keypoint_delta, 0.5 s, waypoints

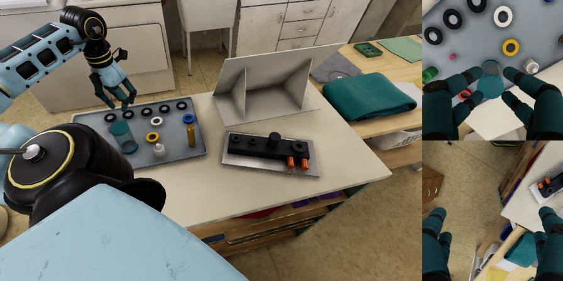R 477 111 133, 0 100 0, -69 0 72, 112, tips 19 -66 131, 19 66 131, -19 66 131, -19 -66 131. L -272 416 470, 1 100 0, 94 -1 -34, 24, tips 19 20 131, 19 -20 131, -19 -20 131, -19 20 131. Base. Head 46 52. Camera 599, 0 79 61, 100 0 0

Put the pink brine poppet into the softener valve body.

R500500500 L394582512505501517490500486t500500501i500499500m500500500r500500500 B500500500 E500500
